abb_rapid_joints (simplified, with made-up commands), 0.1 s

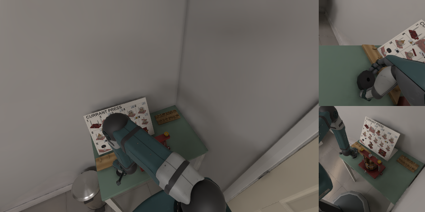R joints -28 78 107 -42 0, 462 227 15, 0 0 -100, 89 46 0, 61, tips 15 9 125, 24 85 126, 7 85 126. Torso joints 842. Base. Camera 14 143 1014, 64 -26 -72, -38 -93 0
MoveAbsJ [-27.6,77.9,106.8,-41.7,0.4], v10, fine, tool0;
g_MoveTo 60.9;
Set_thumb [15.1,8.7,124.7];
Set_index [24.3,84.6,125.6];
Set_middle [6.9,84.6,125.7];
Set_torso [841.8];
Set_base [0.0,0.0,0.0];

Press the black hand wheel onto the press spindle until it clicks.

MoveAbsJ [-27.8,77.9,106.3,-41.2,0.6], v30, fine, tool0;
g_MoveTo 66.7;
Set_thumb [15.1,6.9,124.7];
Set_index [24.3,88.2,125.6];
Set_middle [5.9,88.1,125.7];
Set_base [0.1,0.0,0.0];
